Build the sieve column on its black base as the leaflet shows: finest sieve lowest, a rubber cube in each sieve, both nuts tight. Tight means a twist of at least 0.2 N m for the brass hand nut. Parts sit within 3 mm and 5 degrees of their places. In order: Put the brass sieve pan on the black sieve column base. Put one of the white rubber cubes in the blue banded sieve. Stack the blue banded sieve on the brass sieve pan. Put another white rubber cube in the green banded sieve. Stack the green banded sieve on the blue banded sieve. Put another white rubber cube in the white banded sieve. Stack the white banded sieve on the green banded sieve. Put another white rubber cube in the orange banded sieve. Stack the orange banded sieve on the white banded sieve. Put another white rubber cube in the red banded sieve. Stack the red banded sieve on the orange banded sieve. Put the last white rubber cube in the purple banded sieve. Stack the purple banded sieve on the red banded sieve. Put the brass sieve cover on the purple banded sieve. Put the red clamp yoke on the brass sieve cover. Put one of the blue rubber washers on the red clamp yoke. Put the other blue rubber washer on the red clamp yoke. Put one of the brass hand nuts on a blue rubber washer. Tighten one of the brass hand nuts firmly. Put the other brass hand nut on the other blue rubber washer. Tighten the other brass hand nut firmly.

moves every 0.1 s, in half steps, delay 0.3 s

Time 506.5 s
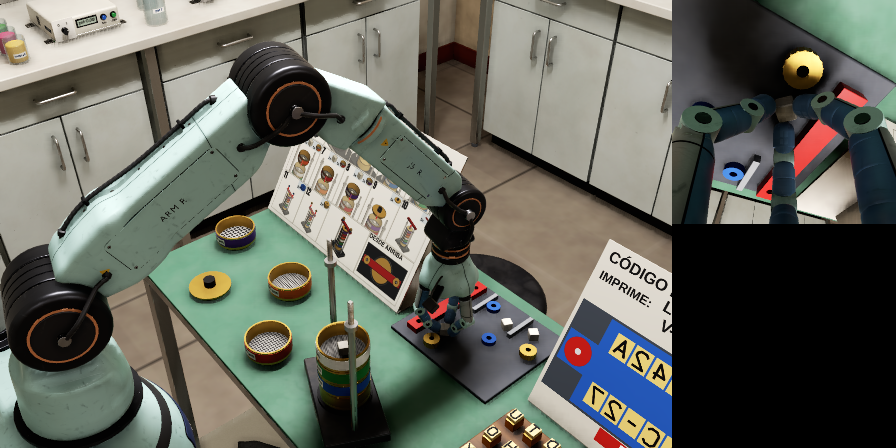C536 R538726479500600500443500582017t500483647i514509647m487508647e479604454

hold
hold
R500498500
R500482500
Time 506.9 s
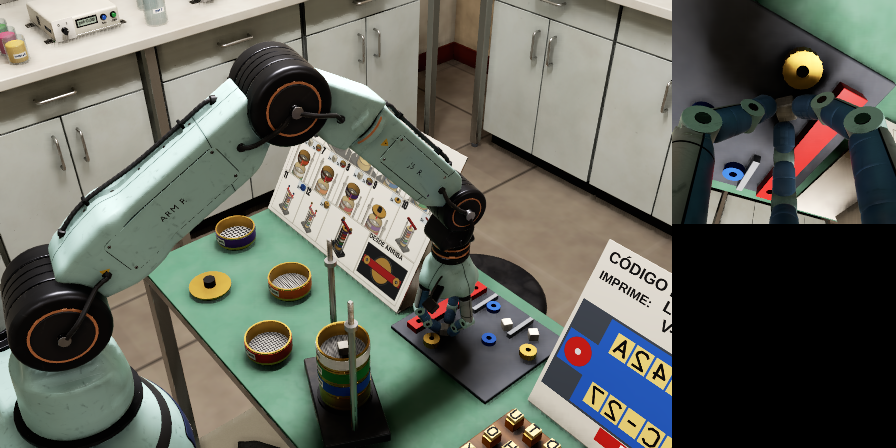C536 R538727479500600500443500582015t500485646i514508646m487508646e479604454

R500464500
R499456499
R499458499
R500472500
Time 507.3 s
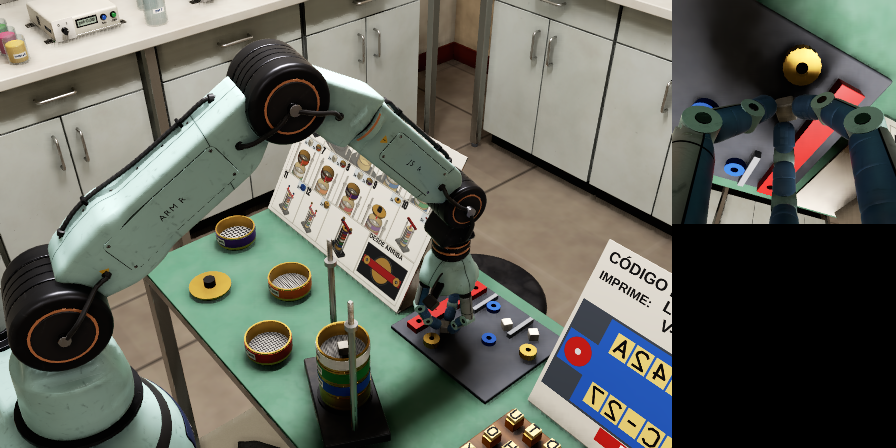C536 R538723479500600500443500582015t500485646i514508646m487508646e478601453

hold
hold
hold
R470492513500510500500
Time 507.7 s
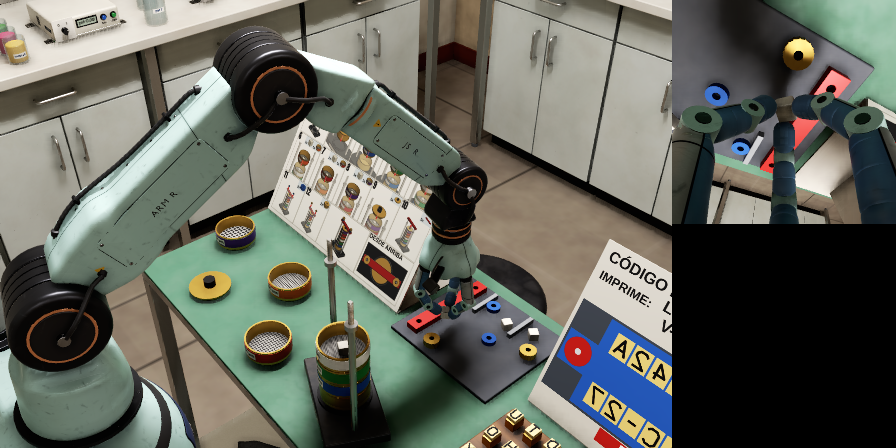C536 R538716479500600500443500582015t500485646i514508646m487508646e475598452

R438484527500522500500
R417480538500528500500
R406482545500532500500
R404488550500532500500i495496497m504497498
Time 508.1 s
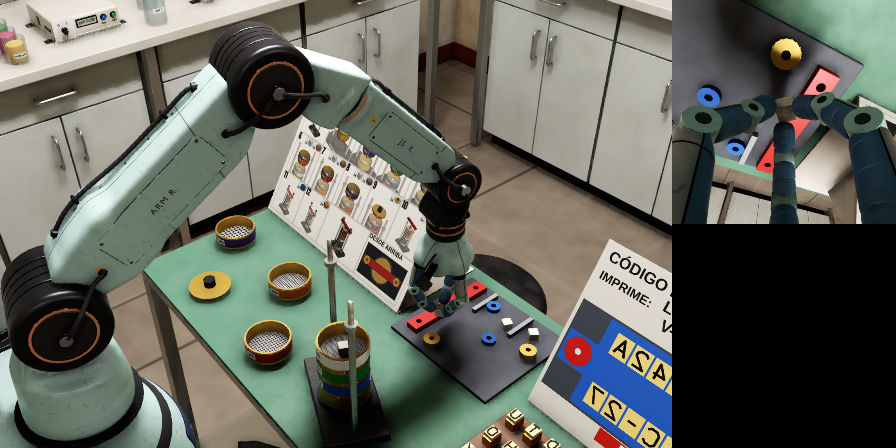C536 R532715482500600500450500587015t500485646i514508646m487508646e472594453

R404496553501532501500t500505498i494495497m505497498
R405504552501532501500t500506498m506496497
R405506552501530501500
R404506553501530501500
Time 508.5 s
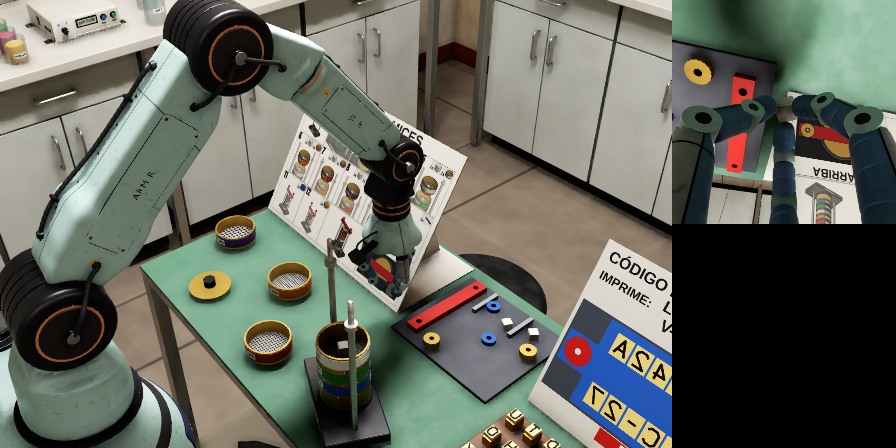C536 R511712492501600500472500596015t500485647i513508646m487507646e460587457

R404506553501530501500
R404504550501530501500
R406504547501530501500
R420504541500526503500
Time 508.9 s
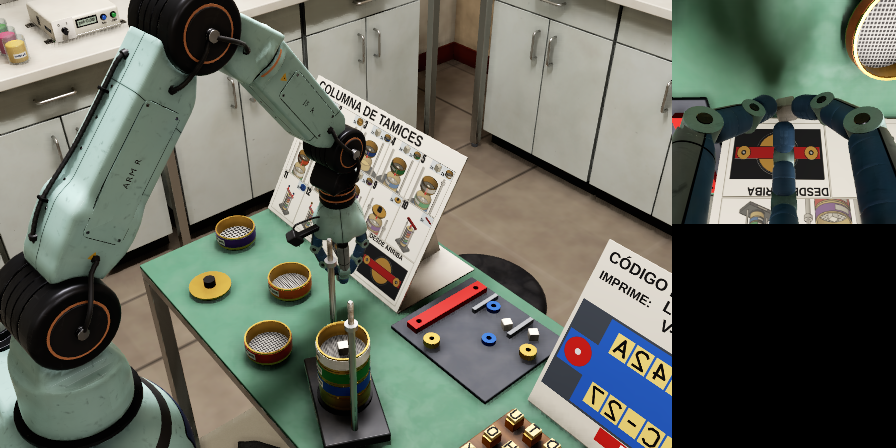C536 R490714504501600500495500600014t500485647i513508646m487507646e450583463

R438504533500520503500
R467502519501510501500
R489500506501504501500t500505497i495495497m504498498
Rt500504498i496496498
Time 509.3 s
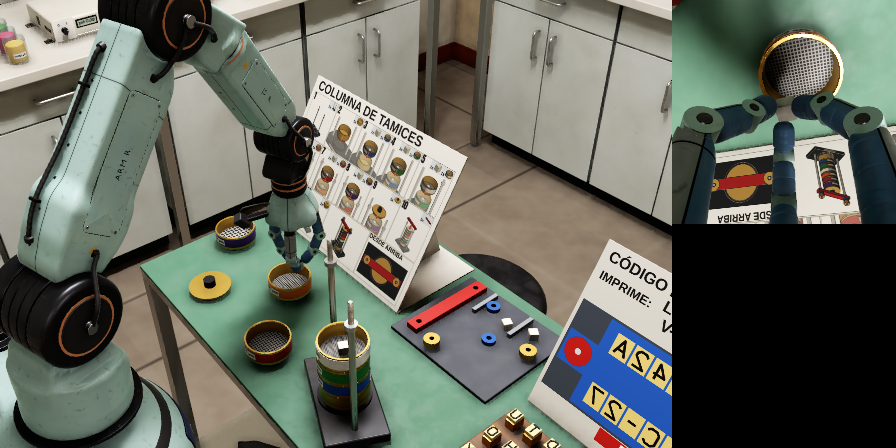C536 R473714512501600499512500599014t500485647i513508646m487507646e444582467

R503500500m503498499
hold
hold
R500522500
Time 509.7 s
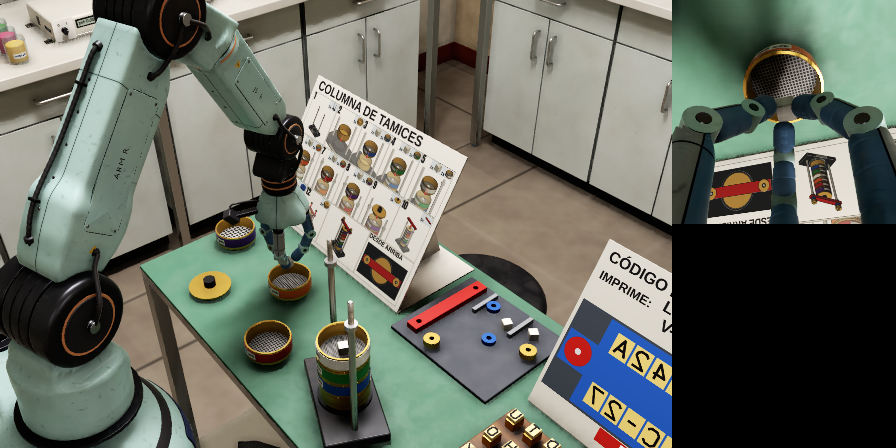C536 R471714513500600500516500599014t500485647i514508646m487507646e442582468

R500542500
R500546500500498500500
R500536500
R499528499
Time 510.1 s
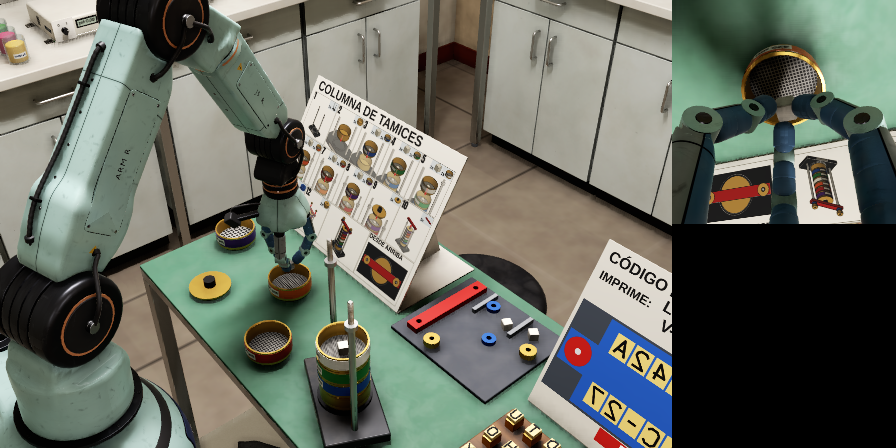C536 R471719513500600500516500599015t500485647i514508646m487508647e444584470

R500520500t500504498i496497498
R500510500t500501499i499499499m501499499
Rt500499500i501501500m499501500
R500500500t500498500i502501500m498501500
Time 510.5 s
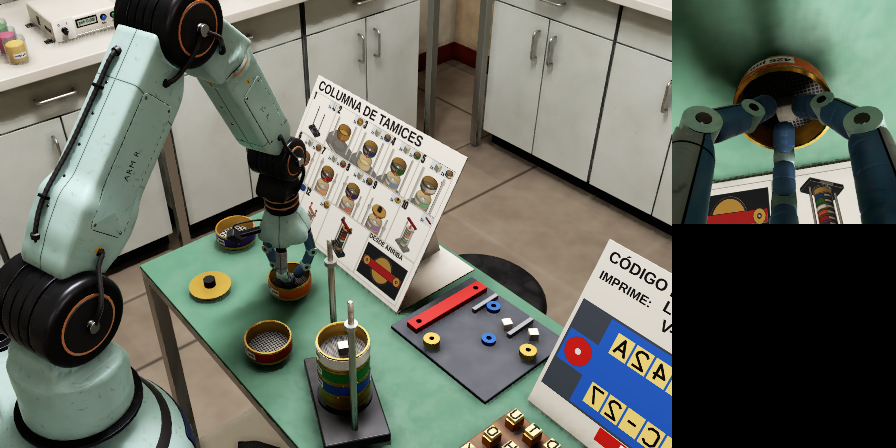C536 R471725513500600500515500599015t500485647i514508646m487508647e446588474

Rt500498500m498501500
hold
hold
hold
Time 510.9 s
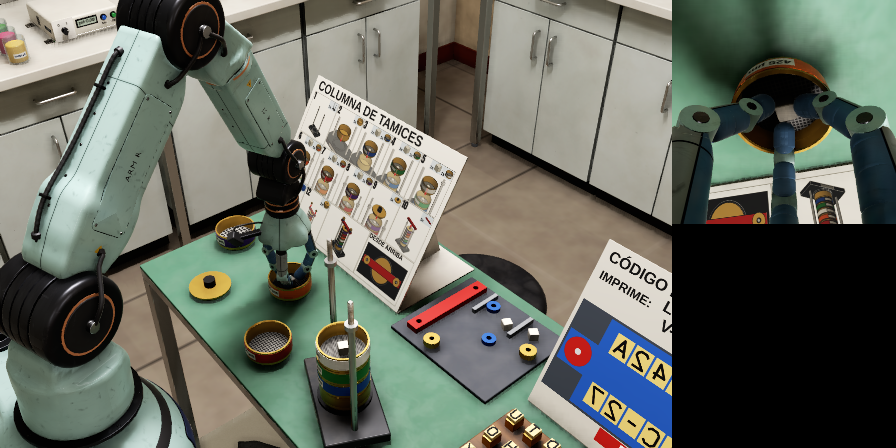C536 R471726513500600500515500599018t500483647i515509646m485509647e446588474

R500498500t500498500i503502500m498501500
R500488500i504502500
R500478500i502501500m498501500
R500474500t500499500
R499476499t500494500i504503500m494503500
R500484500t500482500i515509500m484509500
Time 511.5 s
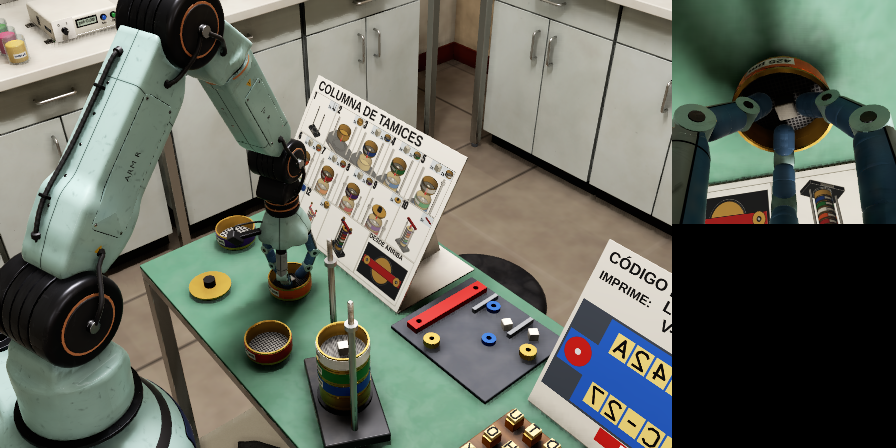C536 R471725513500600500515500599023t500480647i517510646m484509647e446588473

Rt500475500i524514500m475514500
Rt500475500i523513500m477514500
hold
hold
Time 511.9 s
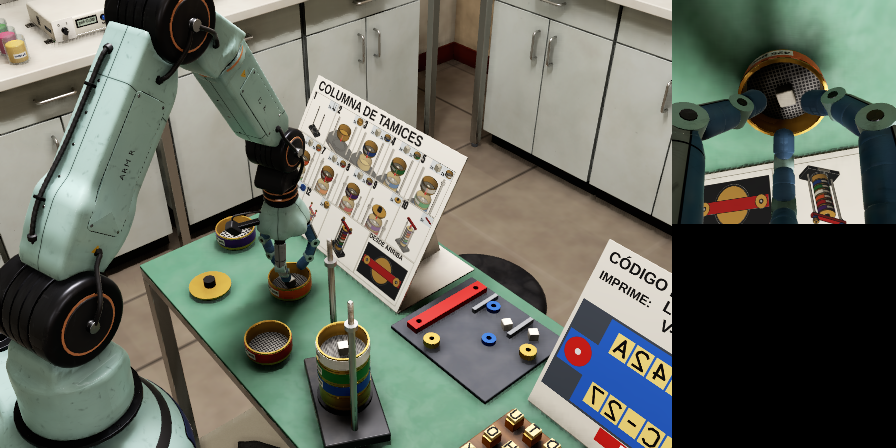C536 R471720513500600500515500599038t500472647i523513646m477513647e444585471

Rm497501500
hold
Rt500499500
hold
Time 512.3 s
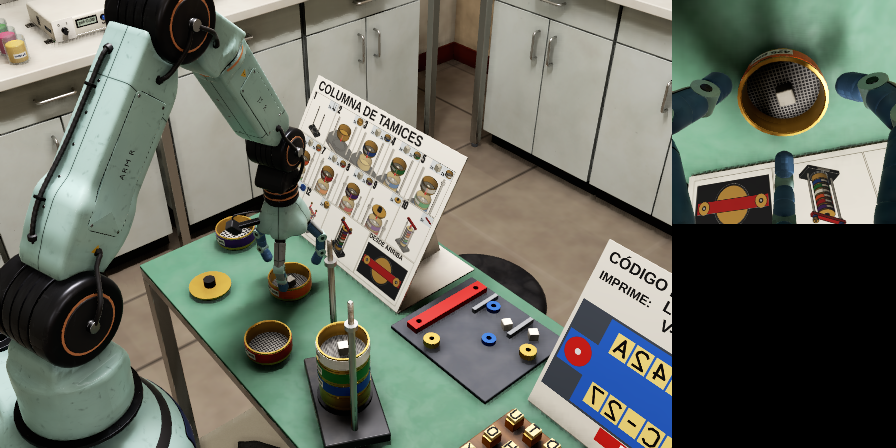C536 R471720513500600500515500599089t500448647i545526646m454526647e444585471

hold
Rt500512500i489494500m510494500
hold
Rt500512500i490494500m510494500
Rt500512500i490494500m511494500
Rt500513500i490494500m511494500
Rt500513500i490494500m511494500
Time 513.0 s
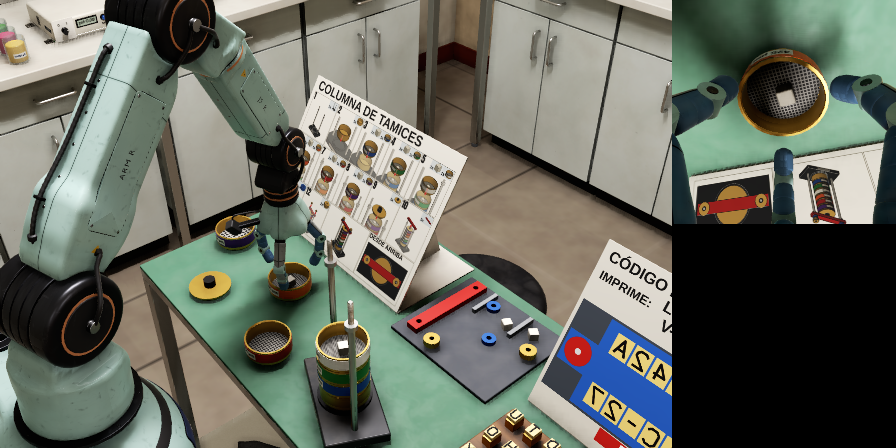C536 R471720513500600500515500599073t500456647i538522647m461522647e444585471

Rt500512500i490494500m511494500
Rt500506500i491495500m505497500
Rt500504500i495497500m506497500
Rt500502499i499499499m503499499
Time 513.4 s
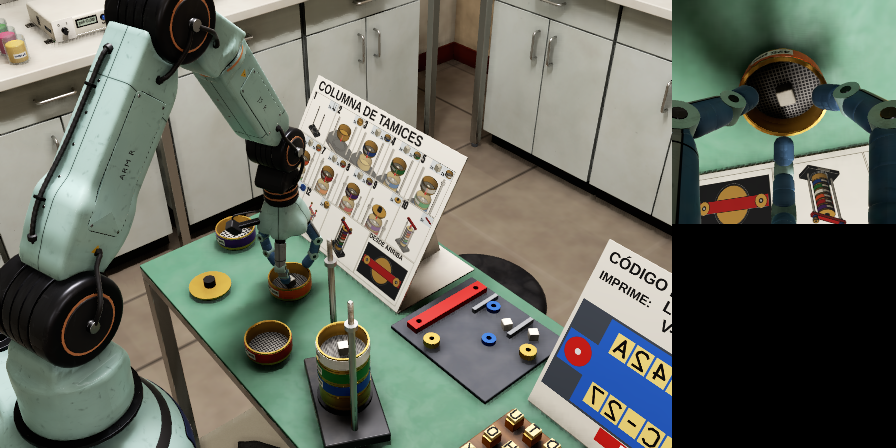C536 R471720513500600500515500599044t500471647i527515647m473515647e444585471

Rt500506498i495498498m507496497
Rt500501500i498499500m502499500
hold
Ri501500501
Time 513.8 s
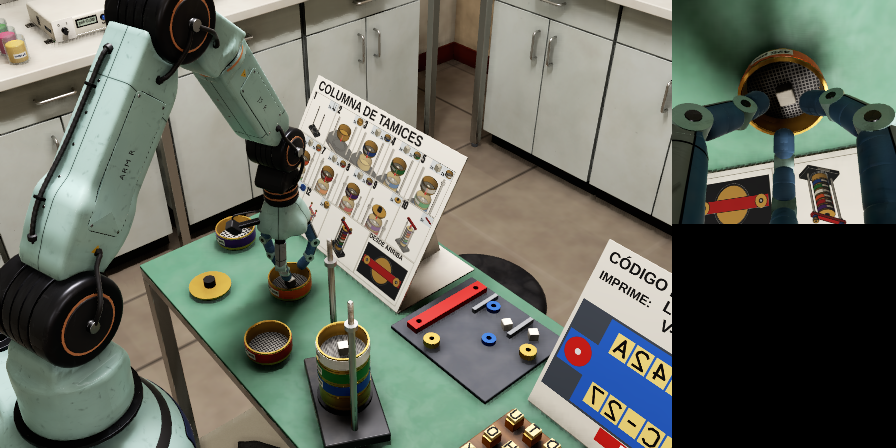C536 R471720513500600500515500599028t500479647i519511646m481511647e444585471

R500508500
R499524499500498500500
R499532499500496500500
R500526500
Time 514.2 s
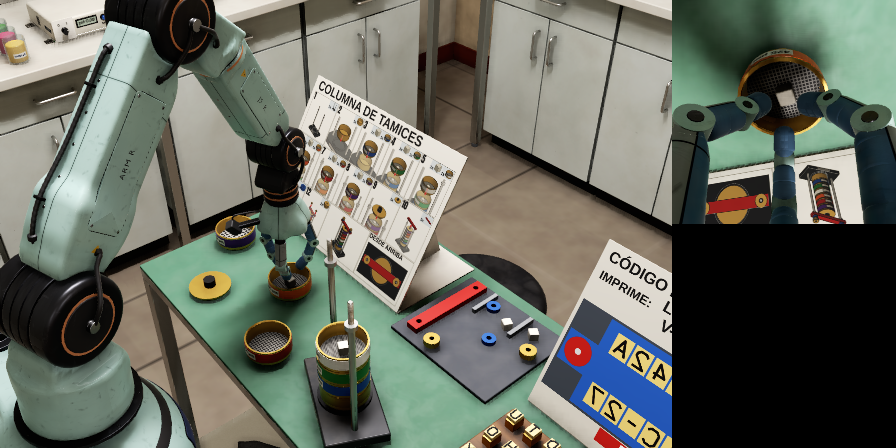C536 R471720513500600500515500599024t500480647i518510646m482510647e444585471

R500516500
R500508500
hold
Ri502502501m498501500
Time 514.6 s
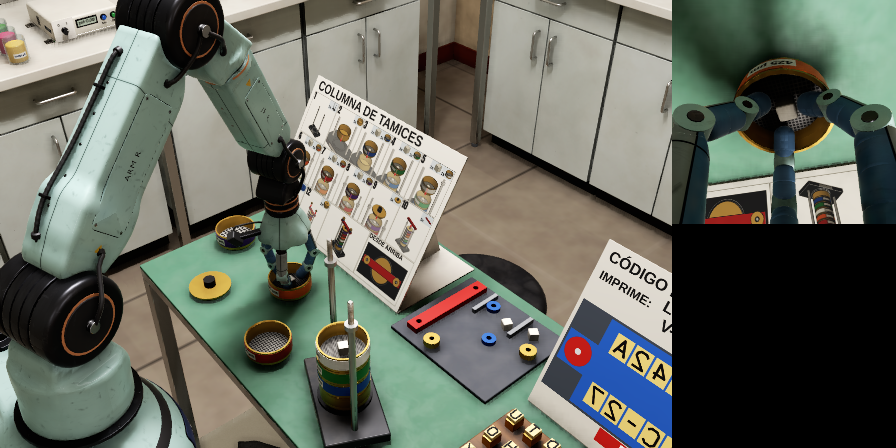C536 R471726513500600500513500599023t500480647i517509646m483510647e446588474

Rt500505500i497499501m504498500
hold
Rt500506500i497498501
Ri499500500m500499500
Rt500504498i496498498m504497498
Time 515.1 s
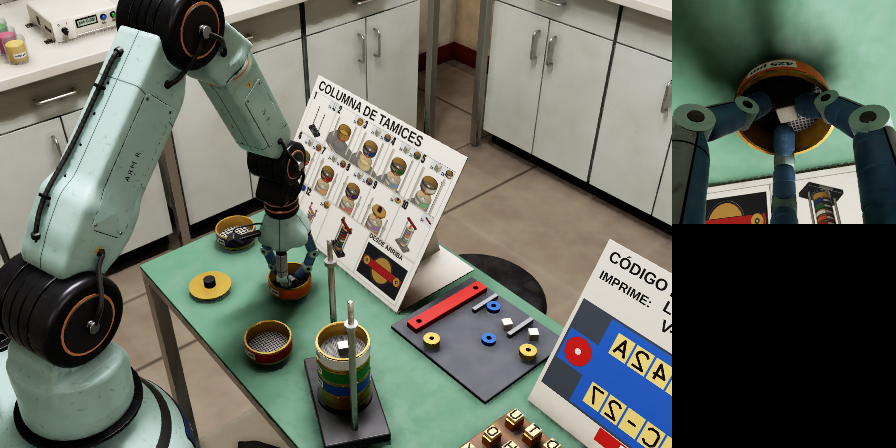C536 R471726513500600501513499599021t500481647i516509646m484509646e446588474

Rt500506497i493496496m507495496
Rt500505497
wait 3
R500498500
R500494500499502499500
R500496500500504500500i495497498m505497498
R500502500t500504498i496498498m504498498
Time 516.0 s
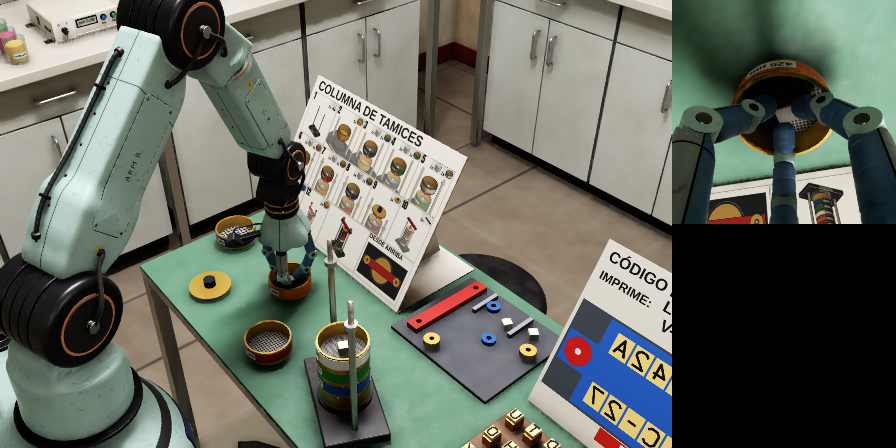C536 R470726513500600500513500599015t500485647i513508646m487508646e446588474

R501504499500502500500t500502499i498499499m502499499
Rt500499500i500499500m500499500
Rt500498500i502501500m498501500
Rt500498500
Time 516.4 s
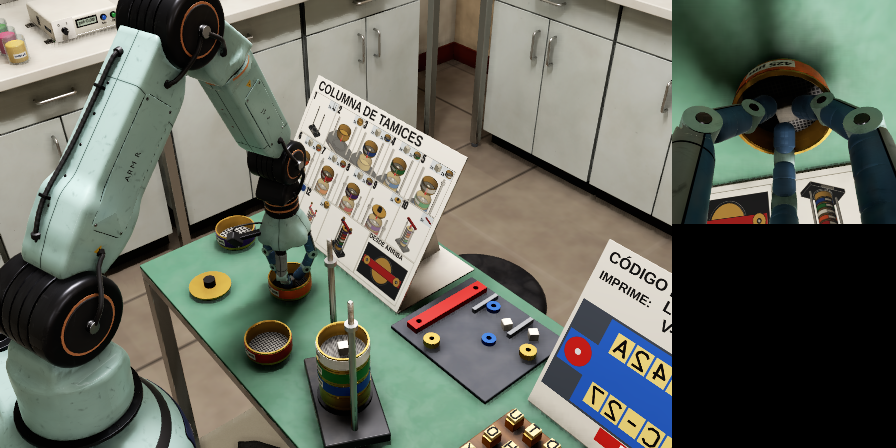C536 R471726513500600500515500599015t500485647i513508646m487508646e446588474

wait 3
R500502500
R500496500t500498500i503502500m498501500
R500484500
R500474500t500498500i502501500
